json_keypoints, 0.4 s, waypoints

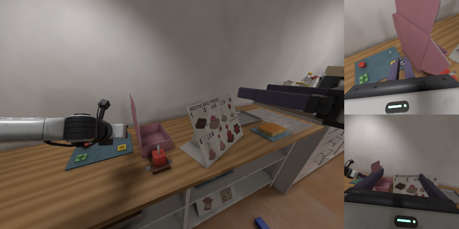R 453 -255 385, 90 43 -7, 43 -90 -4, 128. L 619 198 152, 80 -1 -60, -1 -100 0, 15. Base. Camera 162 -5 456, 91 -5 -42, -6 -100 0
{"right": {"points": [345.2, -306.8, 393.4, 421.1, -188.2, 387.9, 485.0, -321.6, 382.6]}, "left": {"points": [523.5, 199.9, 223.8, 619.2, 181.0, 151.8, 619.6, 215.8, 151.7]}, "base": [0.0, 0.0, 0.000]}

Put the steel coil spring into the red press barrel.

{"right": {"points": [345.2, -306.9, 393.7, 421.3, -188.3, 388.1, 485.0, -321.8, 382.8]}, "left": {"points": [385.4, 117.1, 253.4, 480.7, 103.3, 180.7, 480.9, 128.3, 180.6]}}
